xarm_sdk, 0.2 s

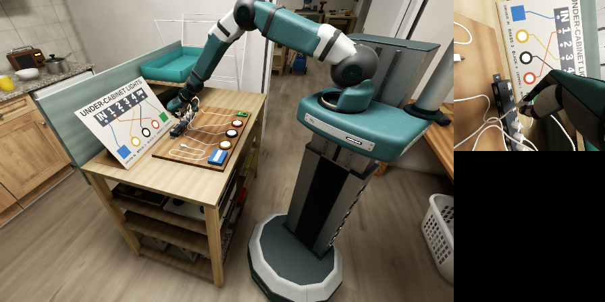R 330 -643 119, -28 -39 -88, 84 -54 -3, 3, tips 14 32 125, 16 55 126, 7 45 64. Base. Camera 696 269 644, -46 -63 -62, -80 60 -2
arm.set_servo_cartesian([330.0, -643.0, 119.0, -178.1, 28.8, 58.2])
arm.set_gripper_position(24)
arm.move_thumb(13.8, 32.0, 124.9)
arm.move_index(16.0, 54.9, 126.4)
arm.move_middle(6.6, 44.7, 63.6)
base.move(0.0, 0.0, 0.0)

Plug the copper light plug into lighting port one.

arm.set_servo_cartesian([336.4, -652.7, 95.9, -177.7, 29.3, 59.5])
arm.set_gripper_position(0)
arm.move_thumb(15.8, 45.0, 121.9)
arm.move_index(18.0, 41.9, 122.3)
arm.move_middle(6.6, 44.5, 63.3)
base.move(0.1, 0.0, 0.0)
